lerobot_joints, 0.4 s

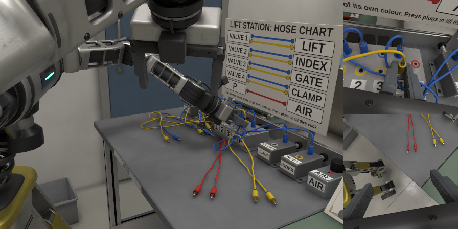R joints 134 69 -100 111 133 -85 -24, 357 -206 318, 10 51 -85, 96 -28 -5, 100. L joints 89 42 -110 95 24 -57 -86, 633 232 73, 83 14 -54, 17 -99 0, 12. Torso joints 388. Base. Camera 287 -673 431, 12 94 -33, 99 -12 0
{"right_j1.pos": 134.2, "right_j2.pos": 68.5, "right_j3.pos": -100.5, "right_j4.pos": 111.4, "right_j5.pos": 133.3, "right_j6.pos": -85.0, "right_j7.pos": -23.6, "right_grip.pos": 91, "left_j1.pos": 89.4, "left_j2.pos": 42.1, "left_j3.pos": -109.5, "left_j4.pos": 94.8, "left_j5.pos": 24.4, "left_j6.pos": -57.0, "left_j7.pos": -86.1, "left_grip.pos": 11, "t1.pos": 388.5, "forward.pos": 0.0, "left.pos": 0.0, "turn_left.pos": 0.0}

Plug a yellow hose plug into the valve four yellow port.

{"right_j1.pos": 134.1, "right_j2.pos": 68.2, "right_j3.pos": -100.5, "right_j4.pos": 111.1, "right_j5.pos": 133.4, "right_j6.pos": -85.0, "right_j7.pos": -23.7, "right_grip.pos": 91, "left_j1.pos": 88.2, "left_j2.pos": 41.4, "left_j3.pos": -110.0, "left_j4.pos": 93.3, "left_j5.pos": 25.8, "left_j6.pos": -56.0, "left_j7.pos": -86.7, "left_grip.pos": 0, "t1.pos": 387.8, "forward.pos": 0.0, "left.pos": 0.0, "turn_left.pos": 0.0}
